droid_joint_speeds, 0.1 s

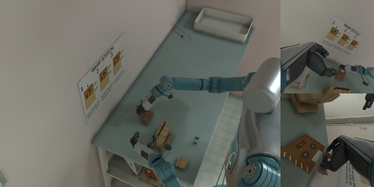R joints 47 31 -34 82 62 -50 -78, 651 -196 87, 67 -8 -74, 13 99 1, 10, tips 18 29 107, 18 63 109, 6 44 65. L joints 33 37 -27 117 54 -41 74, 532 79 246, 11 -94 -32, -99 -11 -1, 58, tips 15 -10 124, 21 -83 125, 4 -83 125. Torso joints 283. Base. Camera 333 828 1339, 20 -66 -72, -96 -28 0

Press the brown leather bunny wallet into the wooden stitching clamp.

[-0.19, 0.17, 0.08, 0.18, 0.69, 0.19, -1.00, 1.00, 0.000, 0.000, 0.000, 0.000, 0.000, 0.000, 0.000, 0.000, 0.000, -0.16, -0.31, 0.03, 0.11, -0.57, -0.08, 0.29, 0.39, 0.000, 0.000, 0.000, 0.000, 0.000, 0.000, 0.000, 0.000, 0.000, 0.000, 0.000, 0.000, 0.00]
